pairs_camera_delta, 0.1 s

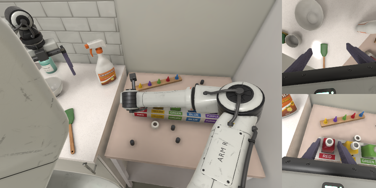R 1 22 756, 13 1 99, 99 8 -13, 64. L -372 -71 670, 5 65 76, 84 -44 32, 128. Base. Camera 1538, -6 -65 -76

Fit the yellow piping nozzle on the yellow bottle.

R: position x=-3 y=-32 z=-28 rotation rx=-1.7 ry=+1.4 rz=+1.6 grip=-30 | L: position x=+0 y=+0 z=+0 | base forward=+0 left=+0 turn_left=+0.0
